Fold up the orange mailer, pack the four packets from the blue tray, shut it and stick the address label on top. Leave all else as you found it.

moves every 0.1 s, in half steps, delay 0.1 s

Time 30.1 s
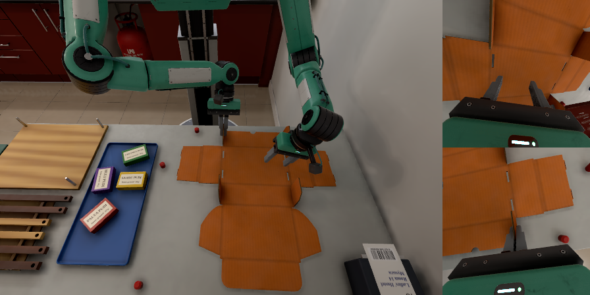C555 R504648366498590457400500504002e424572356 L547645335473596510404473502060e577608422

R496492483560500499500 L557490457524506461500e540432399
R497492481566502498500 L547492452527504468500e521428392
R497496479569502497500 L526500439530502481500e489424382
R498498477567502497500 L510506428531502491500e449428376
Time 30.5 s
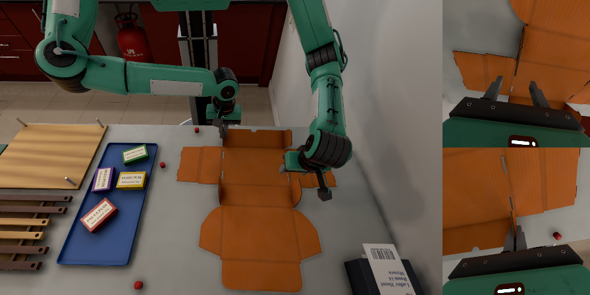C555 R504646362499600500400499504002e415568352 L558644324499595530400498503060e585594401

R497502481555502495500 L499508438526500496500e432444394
R497506487540500496500 L495508455519500499500
R498508493532500498500 L494506466516500500500
R498508493529500499500 L496504466515500500500
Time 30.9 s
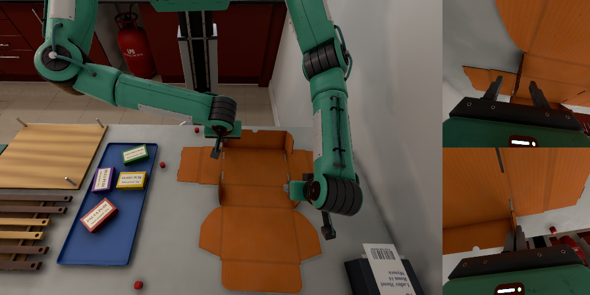C555 R504645358502593537400500504002e413570354 L558646311501588548400500503060e573581379

R497512489537500499500 L497502479508500500500
R496514484546500499500
R497516487544500499500 L499500504500500500500
R499516489535500499500
